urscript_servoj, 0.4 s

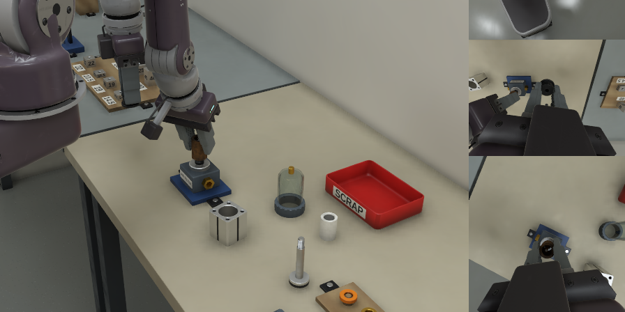R joints -15 49 36 94 0 -22 0, 462 -82 946, 39 10 -92, 25 -97 0, 27. L joints -20 35 37 86 0 21 168, 428 54 1017, 1 -1 -100, 53 85 0, 23. Torso joints 912. Base. Camera -362 -850 1587, 66 55 -51, 64 -77 0
servoj([-0.2639, 0.8469, 0.6247, 1.6357, 0.0078, -0.3784, 0.0011]) # right
rq_move(182) # right
servoj([-0.3528, 0.6173, 0.6434, 1.5044, 0.0083, 0.3581, 2.9327]) # left
rq_move(192) # left
set_torso([0.912])
set_base([0.000, 0.000, 0.0000])

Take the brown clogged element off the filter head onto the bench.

servoj([-0.2587, 0.6731, 0.5976, 1.7524, 0.0024, -0.2938, 0.0011]) # right
rq_move(195) # right
rq_move(254) # left
set_base([0.000, 0.000, -0.0001])
